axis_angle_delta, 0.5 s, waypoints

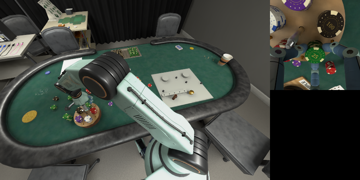R 445 372 862, -1 1 -100, 100 3 -1, 34, tips 0 -25 145, 22 12 145, -21 12 145. Base. Camera 38 179 1477, 51 -25 -83, -44 -90 0

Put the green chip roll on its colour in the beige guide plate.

position: 0.0 0.0 -0.1; gripper: 4.5; thumb: 0.0 -0.5 0.0; index: 0.5 0.3 0.0; middle: -0.6 0.3 0.0
base: 0.0 0.0 0.0
